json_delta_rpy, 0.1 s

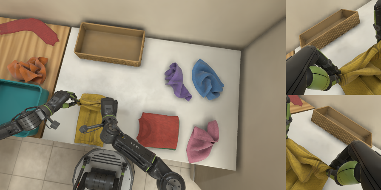R 568 -57 100, 11 26 -96, 97 19 17, 0, tips 17 41 124, 17 53 126, 4 47 126, -13 47 122, -28 49 110. L 565 97 101, 11 -27 -96, -97 18 -17, 0, tips 15 -38 125, 23 -50 126, 5 -50 127, -13 -47 122, -27 -49 109. Base. Camera 501 -265 897, 19 3 -98, 16 -99 0

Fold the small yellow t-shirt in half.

{"right": {"position": {"x": -0.8, "y": 0.0, "z": 0.4}, "rotation": {"roll": 0.0, "pitch": -0.2, "yaw": 0.0}}, "left": {"position": {"x": -0.8, "y": 0.0, "z": 0.4}, "rotation": {"roll": 0.0, "pitch": -0.2, "yaw": 0.0}}, "base": {"forward": -21.9, "left": 0.0, "turn_left": 0.0}}
